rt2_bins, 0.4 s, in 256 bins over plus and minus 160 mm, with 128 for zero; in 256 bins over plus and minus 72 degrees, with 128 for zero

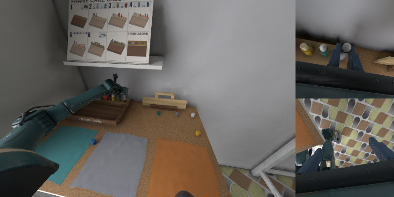R 255 -352 180, 0 1 -100, 0 -100 -1, 110. L 661 387 110, 76 11 -64, 14 -99 -1, 19. Base. Head 18 33. Camera 114 28 473, 80 26 -55, 31 -95 0

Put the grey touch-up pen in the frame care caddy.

0 128 128 128 128 128 128 0 131 131 123 128 128 128 224 128 128 128 128 128
